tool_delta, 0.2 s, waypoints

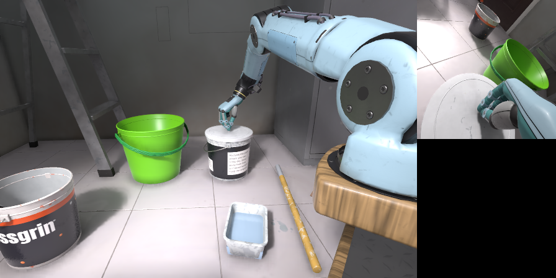R 84 294 975, 2 100 1, -95 2 -32, 0, tips 14 49 122, 24 51 125, 3 47 123, -10 44 55, -22 42 50. Camera 517, -1 34 94, 100 2 0

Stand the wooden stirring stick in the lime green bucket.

R513493480500500500510t501479501i504517502m501519503r500499503l501497503
